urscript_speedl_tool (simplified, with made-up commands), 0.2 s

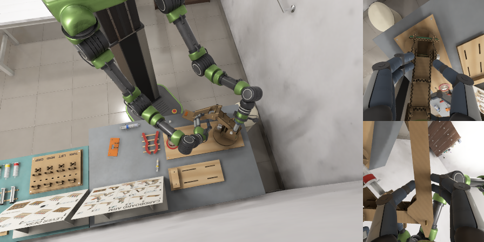R 115 1095 452, 22 28 94, -78 -53 34, 25, tips 0 -22 145, 12 21 146, -12 19 146. L 291 1086 407, -1 100 -2, -39 -2 -92, 37, tips 0 28 145, 12 -27 146, -12 -27 146. Base. Camera 2096, -1 93 37, 100 1 0

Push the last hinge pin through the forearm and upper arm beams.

right: speedl(in_tool([-0.001, 0.000, 0.001, 0.00, 0.00, 0.00]), a=5)
right: rq_move(234)
right: set_thumb([0.000, 0.000, 0.000])
right: set_index([0.000, 0.000, 0.000])
right: set_middle([0.000, 0.000, 0.000])
left: speedl(in_tool([-0.002, -0.008, 0.035, 0.00, 0.00, 0.00]), a=5)
left: rq_move(180)
left: set_thumb([0.000, 0.000, 0.000])
left: set_index([0.000, 0.000, 0.000])
left: set_middle([0.000, 0.000, 0.000])
set_base([0.000, 0.000, 0.00])
